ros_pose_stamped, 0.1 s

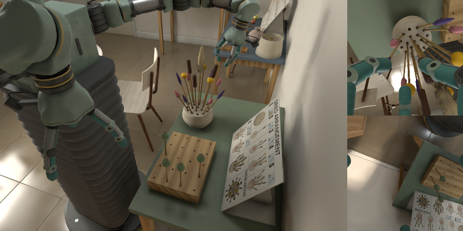R 431 -281 498, 0 0 -100, 0 100 0, 142, tips 0 -82 147, 71 41 147, -71 41 147. L 522 466 339, -22 -20 -96, 46 -89 8, 41, tips 0 29 147, 25 -14 146, -25 -15 147. Base. Camera 761 -485 862, -36 66 -66, 89 45 -4
right_pose: {position: {x: 0.4314, y: -0.2812, z: 0.4979}, orientation: {x: -0.001, y: -1.000, z: 0.000, w: 0.002}}
right_gripper: {position: 0.1421}
right_thumb: {thumb_x: 0.0000, thumb_y: -0.0818, thumb_z: 0.1467}
right_index: {index_x: 0.0707, index_y: 0.0408, index_z: 0.1467}
right_middle: {middle_x: -0.0707, middle_y: 0.0408, middle_z: 0.1467}
left_pose: {position: {x: 0.5215, y: 0.4659, z: 0.3387}, orientation: {x: 0.962, y: 0.228, z: -0.130, w: 0.074}}
left_gripper: {position: 0.0414}
left_thumb: {thumb_x: 0.0000, thumb_y: 0.0286, thumb_z: 0.1466}
left_index: {index_x: 0.0248, index_y: -0.0142, index_z: 0.1463}
left_middle: {middle_x: -0.0250, middle_y: -0.0146, middle_z: 0.1468}
base: {forward: 0.0000, left: 0.0000, turn_left: 0.000}

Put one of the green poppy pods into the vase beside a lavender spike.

right_pose: {position: {x: 0.4312, y: -0.2811, z: 0.4980}, orientation: {x: -0.001, y: -1.000, z: 0.000, w: 0.002}}
left_pose: {position: {x: 0.5218, y: 0.4398, z: 0.3726}, orientation: {x: 0.983, y: 0.116, z: -0.125, w: 0.070}}
left_gripper: {position: 0.0422}
left_thumb: {thumb_x: 0.0000, thumb_y: 0.0288, thumb_z: 0.1469}
left_index: {index_x: 0.0253, index_y: -0.0143, index_z: 0.1466}
left_middle: {middle_x: -0.0255, middle_y: -0.0148, middle_z: 0.1468}
